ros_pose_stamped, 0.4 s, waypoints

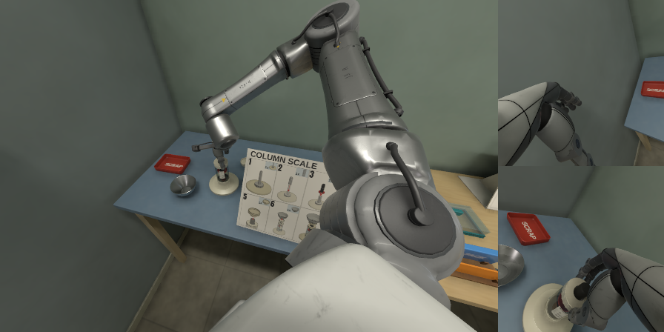R 583 -286 145, -1 0 -100, 91 -42 0, 49, tips 13 18 134, 26 83 135, 7 83 135, -11 46 60. L 643 205 473, 0 0 -100, -100 0 0, 104, tips 9 10 133, 25 -112 135, 6 -113 135, -11 -113 131. Base. Head -39 44. Camera 119 -53 612, 55 -46 -70, -64 -77 0
right_pose: {position: {x: 0.5828, y: -0.2858, z: 0.1446}, orientation: {x: 0.842, y: 0.539, z: -0.004, w: 0.000}}
right_gripper: {position: 0.0488}
right_thumb: {thumb_x: 0.0132, thumb_y: 0.0179, thumb_z: 0.1340}
right_index: {index_x: 0.0263, index_y: 0.0828, index_z: 0.1354}
right_middle: {middle_x: 0.0074, middle_y: 0.0829, middle_z: 0.1350}
right_ring: {ring_x: -0.0107, ring_y: 0.0465, ring_z: 0.0599}
left_pose: {position: {x: 0.6426, y: 0.2053, z: 0.4730}, orientation: {x: 0.707, y: -0.707, z: -0.001, w: 0.001}}
left_gripper: {position: 0.1037}
left_thumb: {thumb_x: 0.0088, thumb_y: 0.0100, thumb_z: 0.1331}
left_index: {index_x: 0.0249, index_y: -0.1125, index_z: 0.1348}
left_middle: {middle_x: 0.0065, middle_y: -0.1126, middle_z: 0.1353}
left_ring: {ring_x: -0.0113, ring_y: -0.1132, ring_z: 0.1313}
base: {forward: 0.0000, left: 0.0000, turn_left: 0.000}
head: {pan: -0.689, tilt: 0.768}

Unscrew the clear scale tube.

right_pose: {position: {x: 0.5821, y: -0.2852, z: 0.1445}, orientation: {x: 0.627, y: 0.779, z: 0.000, w: -0.001}}
right_gripper: {position: 0.0462}
right_thumb: {thumb_x: 0.0132, thumb_y: 0.0169, thumb_z: 0.1340}
right_index: {index_x: 0.0268, index_y: 0.0825, index_z: 0.1355}
right_middle: {middle_x: 0.0077, middle_y: 0.0826, middle_z: 0.1351}
right_ring: {ring_x: -0.0107, ring_y: 0.0463, ring_z: 0.0601}
left_pose: {position: {x: 0.6425, y: 0.2048, z: 0.4731}, orientation: {x: 0.707, y: -0.707, z: 0.000, w: 0.000}}
base: {forward: 0.0000, left: 0.0001, turn_left: 0.000}
